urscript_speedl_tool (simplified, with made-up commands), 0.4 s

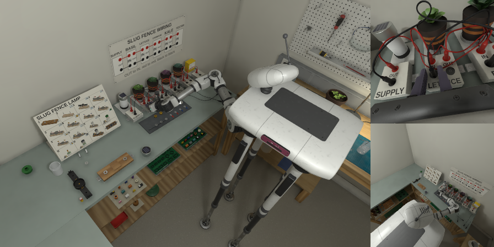R -146 1260 1237, -60 57 57, 69 0 72, 24. Base. Camera 2166, 7 76 65, 100 -9 0

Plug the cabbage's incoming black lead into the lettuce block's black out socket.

speedl(in_tool([0.011, 0.000, -0.158, 0.03, -0.11, -0.01]), a=5)
rq_move(199)
set_base([0.000, 0.000, 0.000])
